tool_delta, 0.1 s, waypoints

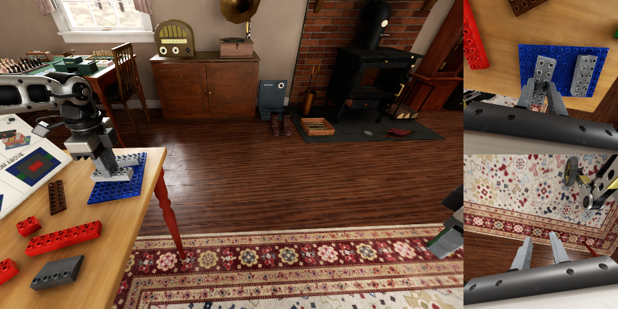R 390 344 173, 0 100 0, -89 0 -46, 33. L -322 339 374, 0 100 0, -5 0 100, 25. Base. Camera 408, 0 62 79, 100 0 0

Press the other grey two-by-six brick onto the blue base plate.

R501500500500500499500 L502498522500500479491 B500500500
